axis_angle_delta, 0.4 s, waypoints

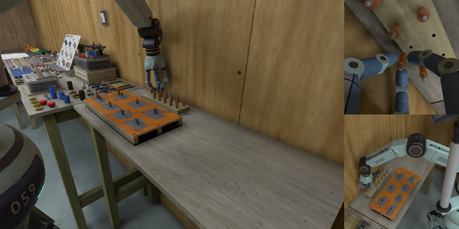R 298 595 20, 9 8 -99, -91 42 -5, 19, tips 0 -17 147, 15 9 147, -16 9 147. Base. Camera 343 -292 289, 2 91 -42, 100 -3 -2

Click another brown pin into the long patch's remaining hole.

position: 0.0 0.0 -0.8; rotation: -0.15 -0.24 0.96 0.8; gripper: 0.5; thumb: 0.0 0.8 0.0; index: -0.6 -0.3 0.0; middle: 0.6 -0.4 0.0
base: -0.1 0.0 0.0
